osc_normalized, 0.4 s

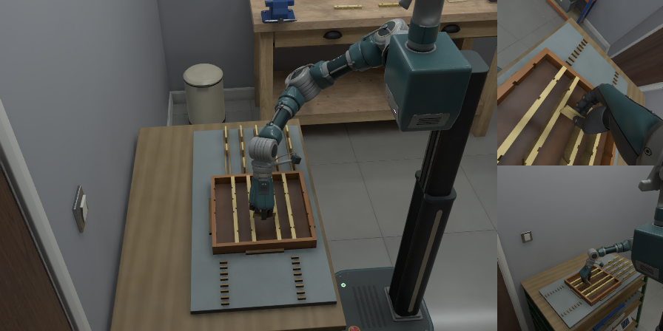R 475 64 903, 6 -23 -97, 3 97 -23, 1, tips 15 39 124, 23 55 125, 6 54 126, -10 42 56, -22 42 51. Base. Camera 574 1251 2147, -3 -75 -66, -100 6 -2

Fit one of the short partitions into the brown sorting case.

[0.002, -0.015, -0.019, 0.248, 0.082, 0.113, 1.00, 0.000, 0.000, 0.000, 0.000, 0.000, 0.000, 0.000, 0.000, 0.000, 0.000, 0.000, 0.000, 0.000, 0.000, 0.000, 0.000, 0.000, 0.000]
